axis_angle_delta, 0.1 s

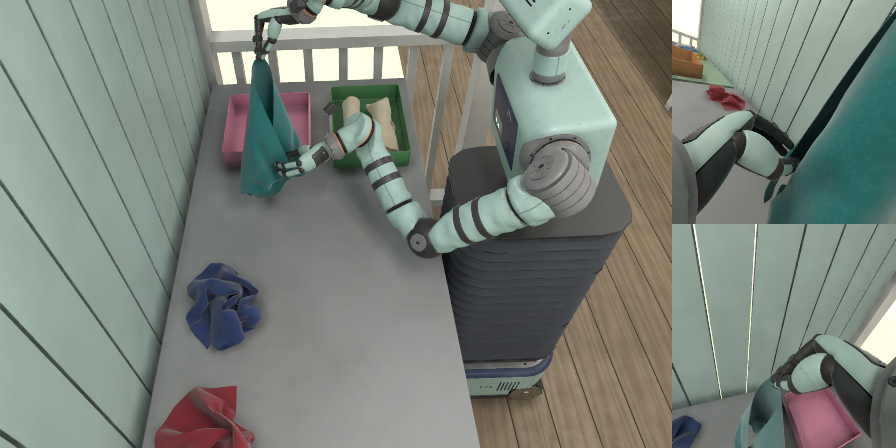R 628 -40 470, 39 37 -84, 76 -65 6, 0, tips 9 36 104, 16 36 103, 3 41 106. L 608 0 212, 87 -32 -37, -34 -94 0, 13, tips 13 -26 104, 18 -52 105, 4 -52 105. Base. Camera 483 920 1067, 0 -65 -76, -100 2 -2

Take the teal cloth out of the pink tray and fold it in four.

right position: 0.0 0.0 0.0; rotation: -0.95 -0.19 -0.25 0.1; thumb: 0.5 1.2 -0.4; index: 0.0 -0.5 -0.2; middle: 0.1 -0.4 -0.2
left position: -0.2 0.0 -0.8; rotation: 0.06 1.00 0.02 0.1; gripper: 1.3; thumb: 0.0 0.0 0.0; index: 0.0 -0.1 0.0; middle: 0.0 0.0 0.0
base: 0.0 0.0 0.0
